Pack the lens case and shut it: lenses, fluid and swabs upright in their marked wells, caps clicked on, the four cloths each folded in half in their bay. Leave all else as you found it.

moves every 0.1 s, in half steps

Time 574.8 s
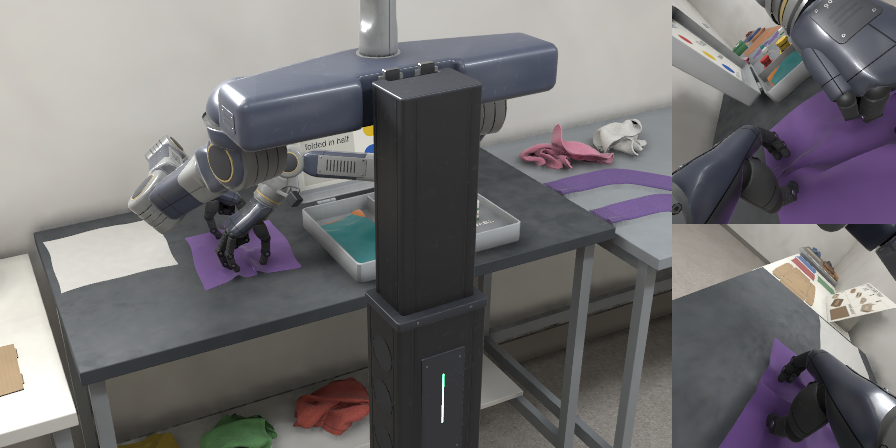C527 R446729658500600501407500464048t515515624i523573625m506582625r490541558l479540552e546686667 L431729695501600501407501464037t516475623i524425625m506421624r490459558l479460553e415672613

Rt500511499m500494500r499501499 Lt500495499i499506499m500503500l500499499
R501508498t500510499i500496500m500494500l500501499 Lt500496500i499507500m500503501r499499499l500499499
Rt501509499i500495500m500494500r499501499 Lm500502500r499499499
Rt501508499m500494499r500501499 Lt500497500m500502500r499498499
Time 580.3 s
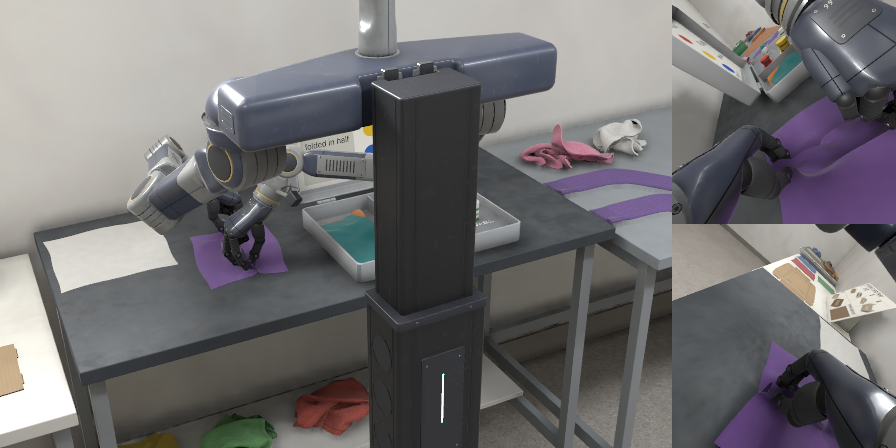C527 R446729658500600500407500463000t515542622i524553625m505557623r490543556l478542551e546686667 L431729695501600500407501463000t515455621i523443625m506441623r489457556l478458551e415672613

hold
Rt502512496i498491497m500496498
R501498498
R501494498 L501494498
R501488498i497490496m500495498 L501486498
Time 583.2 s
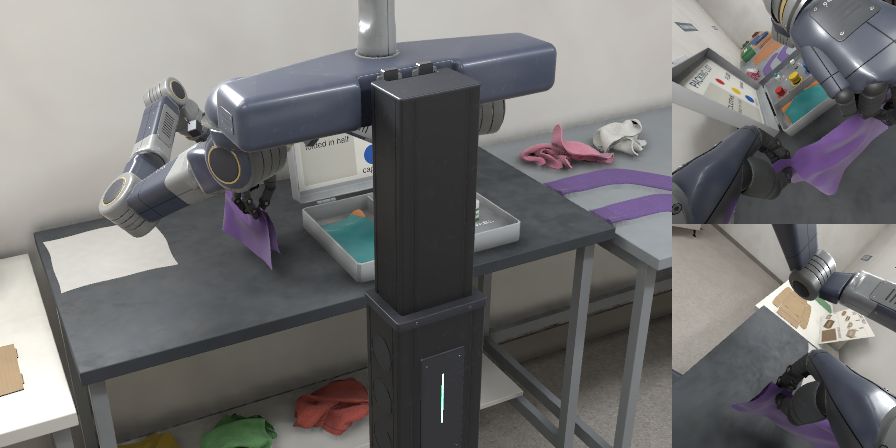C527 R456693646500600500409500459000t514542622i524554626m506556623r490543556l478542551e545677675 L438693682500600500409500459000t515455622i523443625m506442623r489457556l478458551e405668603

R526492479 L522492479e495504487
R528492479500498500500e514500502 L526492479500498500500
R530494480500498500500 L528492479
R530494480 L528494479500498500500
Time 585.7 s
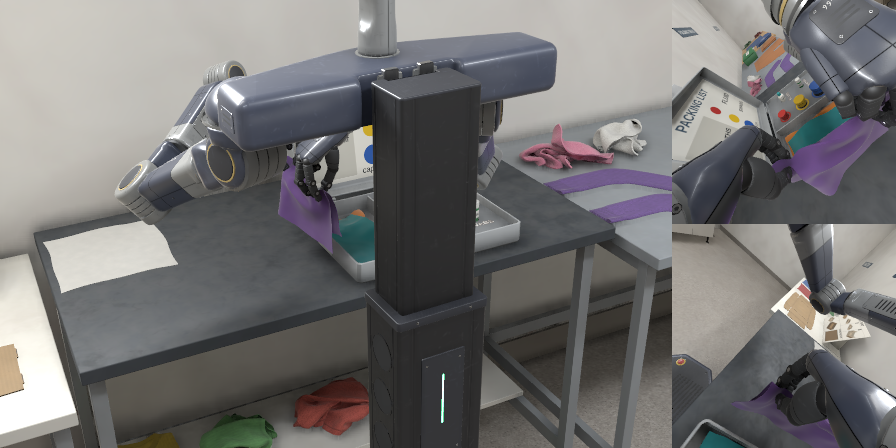C527 R488684647500600500410500457000t514542622i524554626m506556623r490543556l478542551e567681671 L470684682500600500410500456000t515455622i523443625m506442623r489457556l478458551e410666613

R552500522e545510480 L552498522
R552498522e544510477 L554498521
R552498522 L552498520
R552498522 L552498522
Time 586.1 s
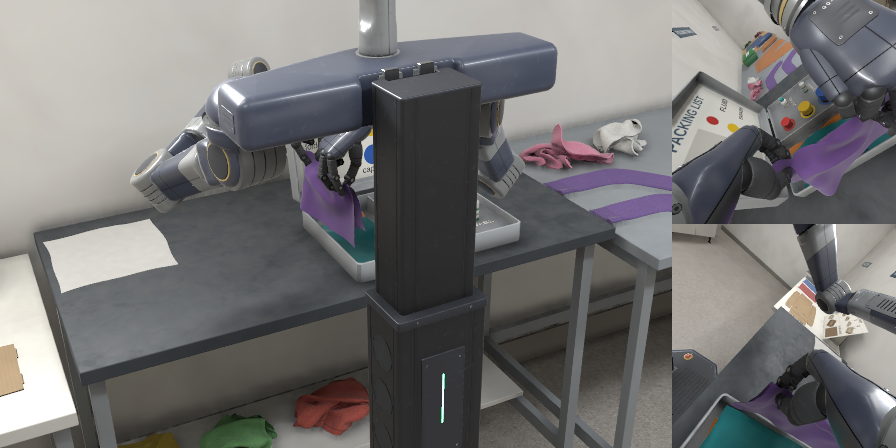C527 R500684653500600500410500457000t514542622i524554626m506556623r490543556l478542551e577684666 L481684688500600500410500456000t515455622i523443625m506442623r489457556l478458551e416664620

R550500521e544502477 L550498521
R550500521e555488482 L550498521
R552500522e560482482 L552500522
R552500522e561478480 L553500523
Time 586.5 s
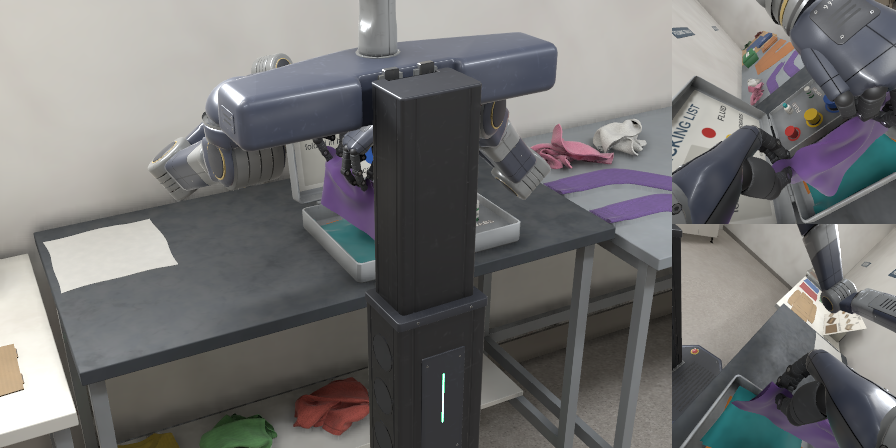C527 R511684658500600500410500457000t514542622i524554626m506556623r490543556l478542551e589682661 L493684693500600500410500456000t515455622i523443625m506442623r489457556l478458551e423661627

R552502522e558478477 L552502522
R552504522e557476472 L552504522
R552506522e547484470 L552504522
R550506521e541484470 L550506521
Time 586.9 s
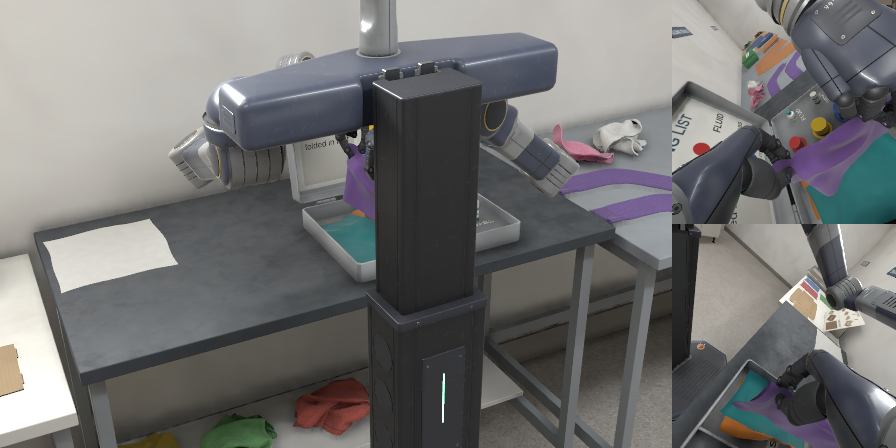C527 R523686663500600500410500457000t514542622i524554626m506556623r490543556l478542551e601678654 L505686699500600500410500456000t515455622i523443625m506442623r489457556l478458551e431659634

R546508519e541480470 L546508519
R542510518e532486470 L542510518
R533516514 L534516512
R524522510 L525520508
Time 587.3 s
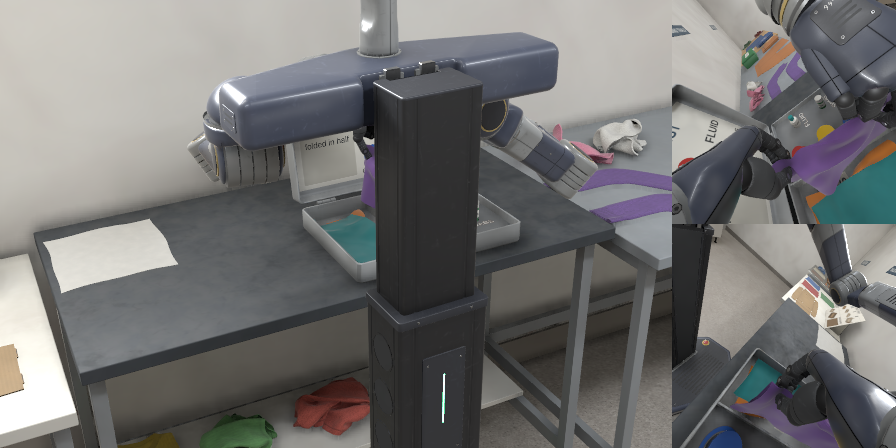C527 R532689668500600500410500457000t514542622i524554626m506556623r490543556l478542551e608676647 L514689703500600500410500456000t515455622i523443625m506442623r489457556l478458551e439657638

R516520504 L516520504
R510514502 L510514502
R504508500 L504506500
L499502497
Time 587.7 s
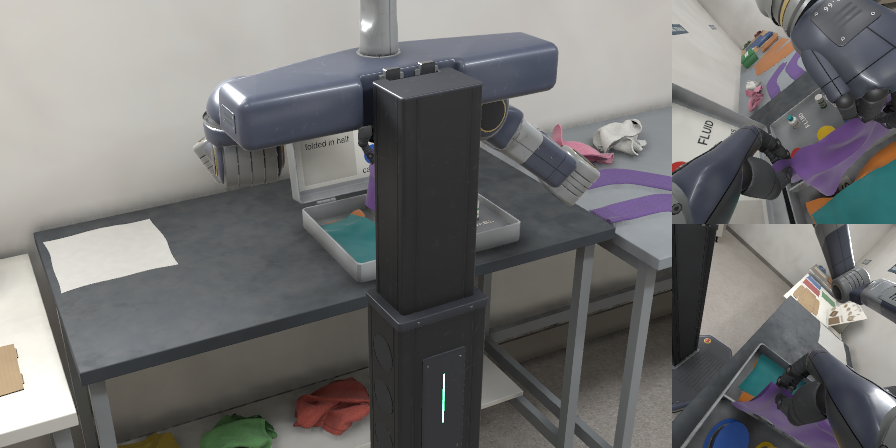C527 R534692669500600500410500457000t514542622i524554626m506556623r490543556l478542551e608678643 L516692704500600500410500456000t515455622i523443625m506442623r489457556l478458551e442658638

hold
hold
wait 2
R497498497
hold
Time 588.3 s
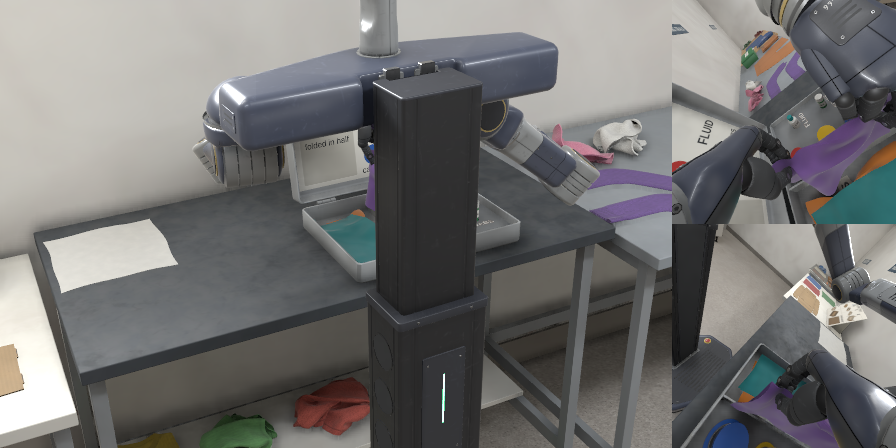C527 R533692669500600500410500457000t514542622i524554626m506556623r490543556l478542551e608678643 L516692704500600500410500456000t515455622i523443625m506442623r489457556l478458551e442658638

R497498497 L497498497
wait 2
L500498496
hold
R499500497
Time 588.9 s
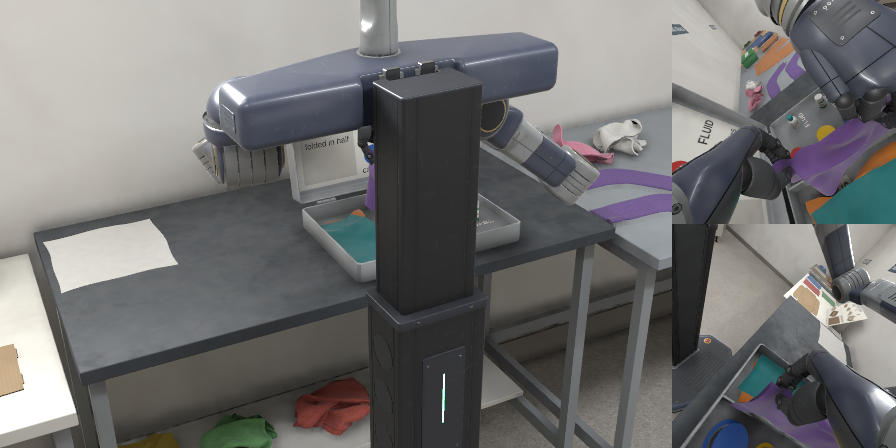C527 R533692669500600500410500457000t514542622i524554626m506556623r490543556l478542551e608678644 L515692704500600500410500456000t515455622i523443625m506442623r489457556l478458551e442658638

R497504497 L495502496
R497510497500498500500 L492508492500498500500
R497514497 L489512491
R496516494500496500500 L487512490500496500500
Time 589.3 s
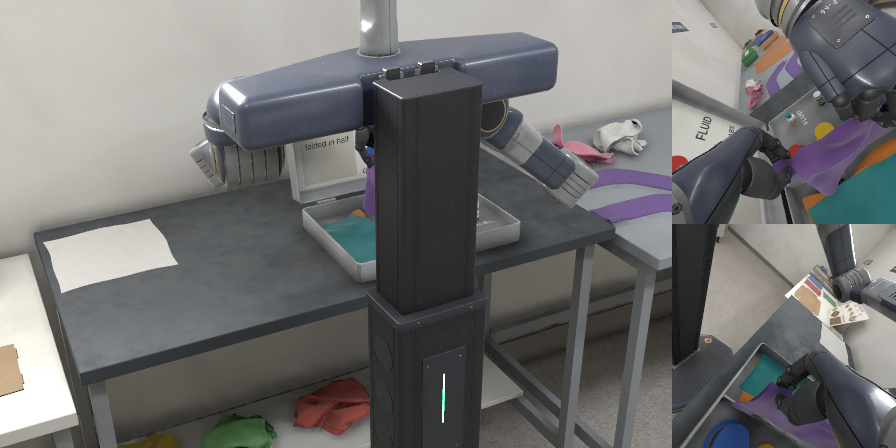C527 R533694668500600500410500456000t514542622i524554626m506556623r490543556l478542551e608679643 L514694703500600500411500455000t515455622i523443625m506442623r489457556l478458551e440660637

R494518493500494500500 L487512490
R493518495501496498500 L485514489501496498500
R492520494502496496500 L483514489502494496500
R492520494502494494500 L483512489504494495500
